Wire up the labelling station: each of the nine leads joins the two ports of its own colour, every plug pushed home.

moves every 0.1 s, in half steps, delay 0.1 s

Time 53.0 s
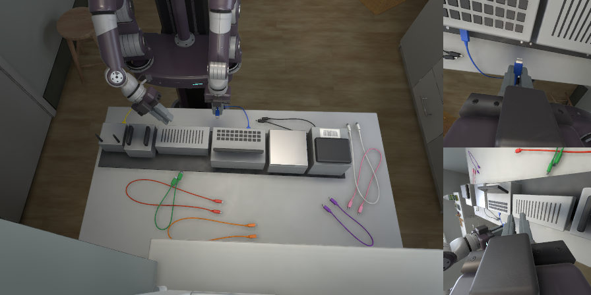C567 R460741376560574469420558483013e414656448 L501765399497599490400498506015e505654450

R589522510497512526500 L598510507e516504491
R583518510497510522500 L590508506
R576516508497510520500 L584508506
R574514506495510518500 L578506508
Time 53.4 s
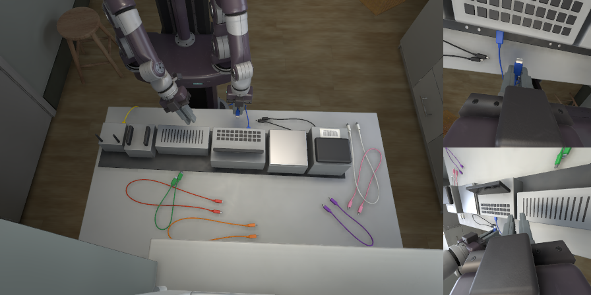C567 R477746378542583464410541490013e422655445 L521767400497599490400498506015e509655447

R572512507495508516500 L575502510
R572514509495510516500 L577500512
R580516508491512516500 L585502518
R590518506487514517500 L595500524500500496500
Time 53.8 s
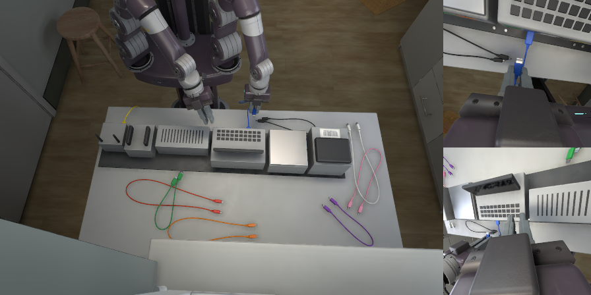C567 R494749380528586458404529494013e435659441 L538767403497599490400498506015e515656445

R594518506489514519500 L599500527
R592520506491514520500 L601498525
R588524504493514520500 L601498519
R576532498495512520500 L601500509
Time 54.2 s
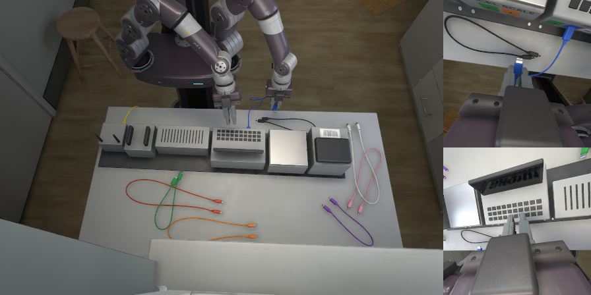C567 R515754380510586450401513503013e456670438 L560768408498599490400498506015e525658443

R547546486501506518500 L602502497
R521554477507502516500 L599502485500500498500
R503550478508500510500 L597502473
R497538484504498506500 L594502463
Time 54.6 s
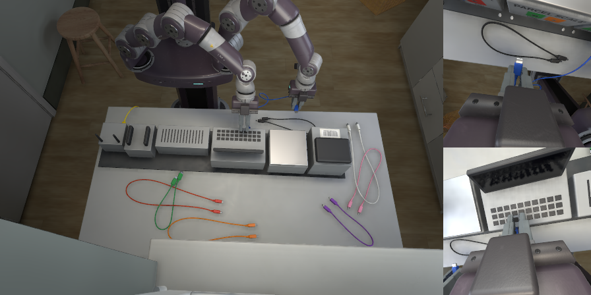C567 R522764377498588452400501506013e468683433 L581769405498599490400498506015e539664438

R496530494 L594504459
R496528502500500500500 L592506458
R496536508 L588510456
R496546510 L578516456
